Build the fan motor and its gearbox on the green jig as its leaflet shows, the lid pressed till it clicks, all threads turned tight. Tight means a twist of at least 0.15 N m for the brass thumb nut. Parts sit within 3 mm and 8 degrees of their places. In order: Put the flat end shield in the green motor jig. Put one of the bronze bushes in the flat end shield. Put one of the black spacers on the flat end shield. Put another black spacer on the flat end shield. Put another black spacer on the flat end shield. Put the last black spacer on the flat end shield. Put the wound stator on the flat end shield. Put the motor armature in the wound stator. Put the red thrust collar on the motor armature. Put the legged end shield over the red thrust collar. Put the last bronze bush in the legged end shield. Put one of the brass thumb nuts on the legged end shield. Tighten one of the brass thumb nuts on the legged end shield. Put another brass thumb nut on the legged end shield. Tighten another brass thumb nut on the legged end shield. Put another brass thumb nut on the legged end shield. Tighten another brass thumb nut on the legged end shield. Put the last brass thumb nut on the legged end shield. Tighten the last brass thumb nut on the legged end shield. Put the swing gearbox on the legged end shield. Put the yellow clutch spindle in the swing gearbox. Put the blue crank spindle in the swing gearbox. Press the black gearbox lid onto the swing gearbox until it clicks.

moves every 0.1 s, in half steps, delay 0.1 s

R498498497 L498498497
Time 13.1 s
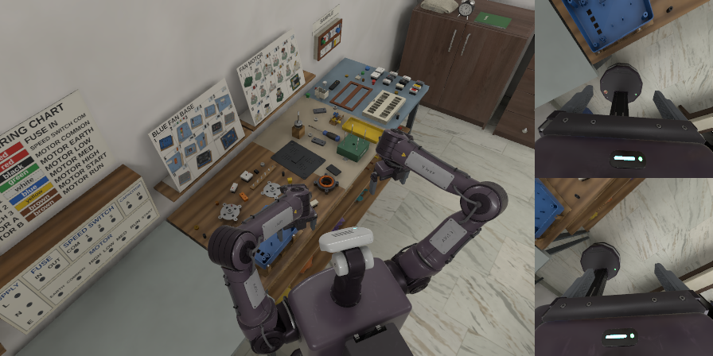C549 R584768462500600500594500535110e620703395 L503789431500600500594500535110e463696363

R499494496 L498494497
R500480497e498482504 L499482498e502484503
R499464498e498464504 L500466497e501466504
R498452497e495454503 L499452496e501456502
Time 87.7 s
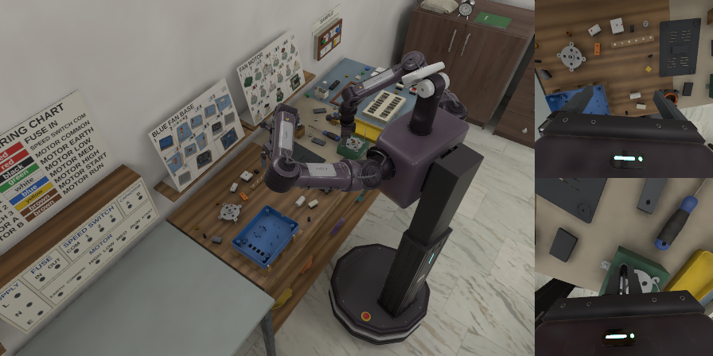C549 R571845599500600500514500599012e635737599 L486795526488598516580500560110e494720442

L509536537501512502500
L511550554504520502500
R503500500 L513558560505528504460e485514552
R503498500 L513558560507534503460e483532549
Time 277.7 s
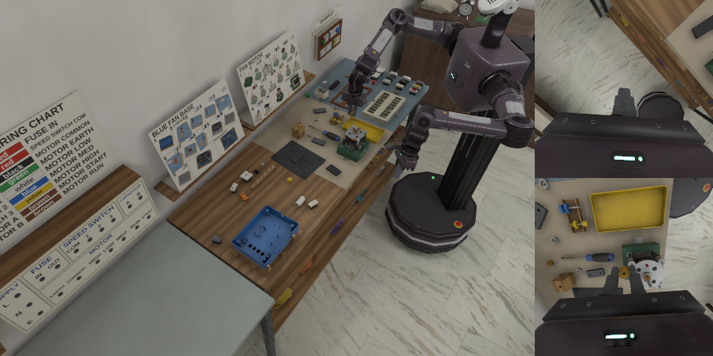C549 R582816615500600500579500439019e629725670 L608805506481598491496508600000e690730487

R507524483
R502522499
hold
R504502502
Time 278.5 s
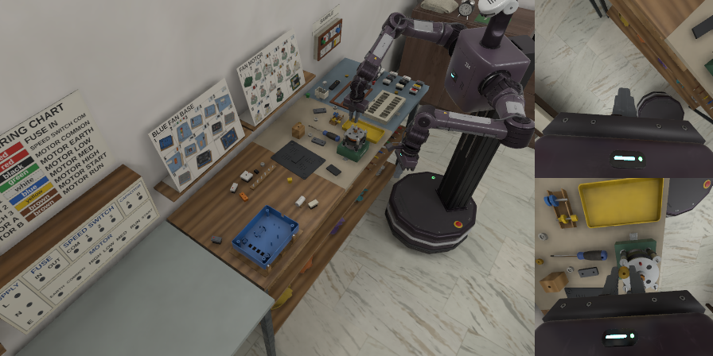C549 R582821613500600500579500439019e628728668 L608805506481598491496508600000e690730487

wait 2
R502498503
hold
R502502503
R503508505
R503510505
R502510506
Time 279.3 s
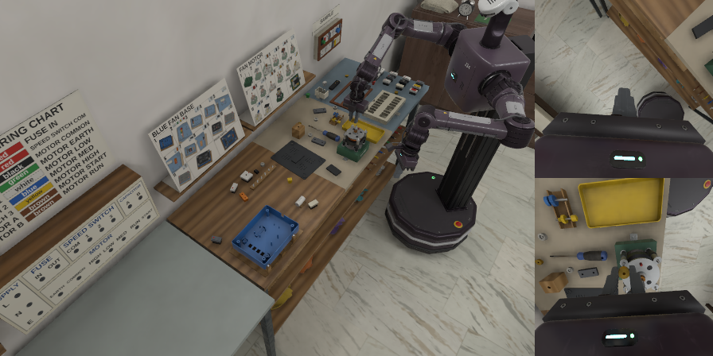C549 R582822613500600500579500439019e628729669 L608805506481598491496508600000e690730487

R502510506
R503510505
R503508505
R503510505
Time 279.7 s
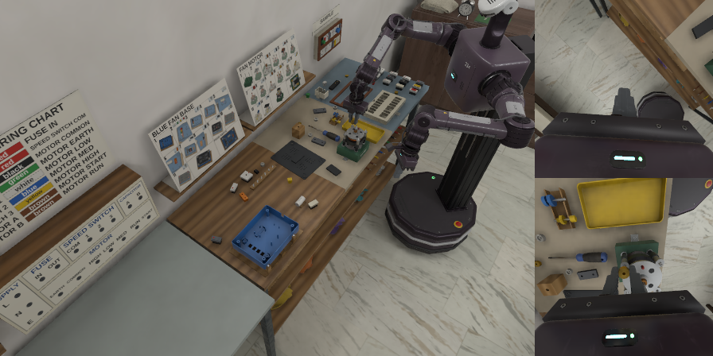C549 R582824614500600500579500439019e628730669 L608805506481598491496508600000e690730487

R502510503
R504510502
R502498503
hold
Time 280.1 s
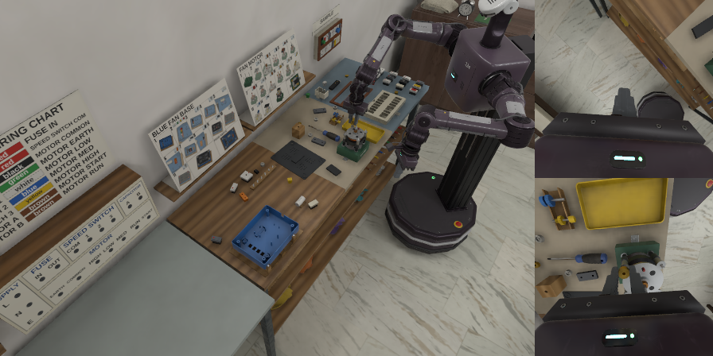C549 R583825614499600500579500438019e628731669 L608805506481598491496508600000e690730487

hold
hold
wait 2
R503498500
R504496499
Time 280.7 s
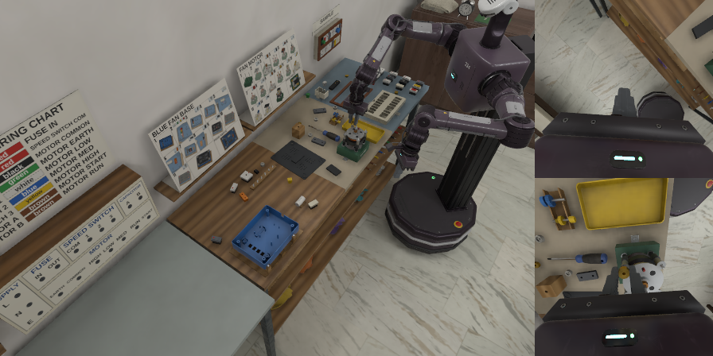C549 R582825614500600500579500439019e628731669 L608805506481598491496508600000e690730487

R504498499
R503502500
R501508502
R502510503
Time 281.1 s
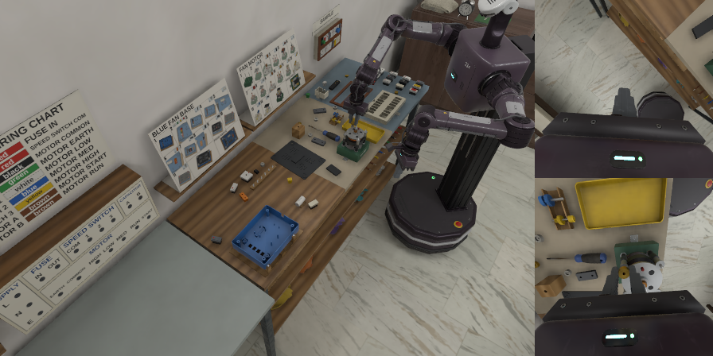C549 R583826613500600500579500439019e628731669 L608805506481598491496508600000e690730487

R502510503
R502508503
R502508503
hold
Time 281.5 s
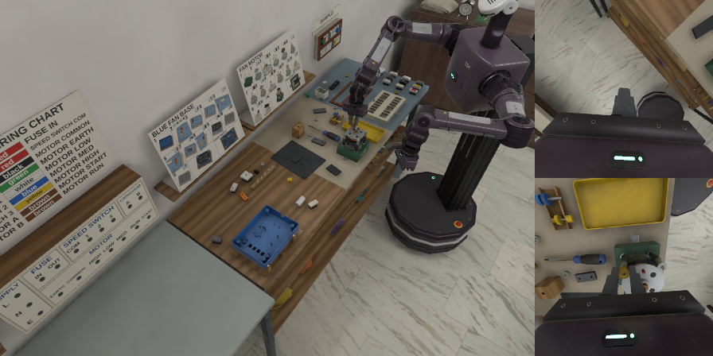C549 R583828613500600500579500438019e627732668 L608805506481598491496508600000e690730487

R502498503
hold
hold
hold
